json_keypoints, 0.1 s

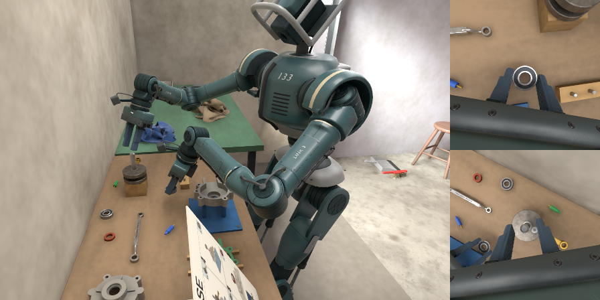R 566 -141 182, 37 20 -91, 47 -88 -1, 36. L 461 -27 64, 37 -23 -90, -52 -86 0, 39. Base. Camera 606 782 598, -34 -83 -44, -93 37 2
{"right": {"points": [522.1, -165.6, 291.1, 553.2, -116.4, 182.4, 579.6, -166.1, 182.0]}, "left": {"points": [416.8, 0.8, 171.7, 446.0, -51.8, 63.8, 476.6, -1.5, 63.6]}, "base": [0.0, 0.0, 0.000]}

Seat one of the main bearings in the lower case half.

{"right": {"points": [521.9, -165.2, 291.3, 553.0, -116.1, 182.6, 579.4, -165.8, 182.3]}, "left": {"points": [389.2, 26.4, 213.0, 429.1, -9.2, 105.0, 439.7, 9.3, 104.9]}, "base": [0.1, 0.1, 0.000]}
